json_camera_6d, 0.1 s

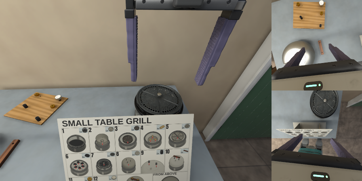R 66 -31 247, 0 77 63, 99 6 -8, 128. L -604 120 401, 2 57 82, 100 3 -5, 108. Base. Camera 550, 0 -77 -63
{"right": {"position": [0.066, -0.031, 0.247], "rotation": [0.101, -0.631, 0.769, 0.995, 0.065, -0.078], "gripper": 0.128}, "left": {"position": [-0.604, 0.120, 0.401], "rotation": [0.047, -0.824, 0.564, 0.999, 0.025, -0.046], "gripper": 0.108}, "base": [0.000, 0.000, 0.000]}

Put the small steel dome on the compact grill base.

{"right": {"position": [0.066, -0.031, 0.246], "rotation": [0.101, -0.631, 0.769, 0.995, 0.064, -0.078], "gripper": 0.128}, "left": {"position": [-0.666, 0.133, 0.388], "rotation": [-0.026, -0.825, 0.565, 1.000, -0.018, 0.021], "gripper": 0.108}, "base": [0.000, 0.000, 0.000]}
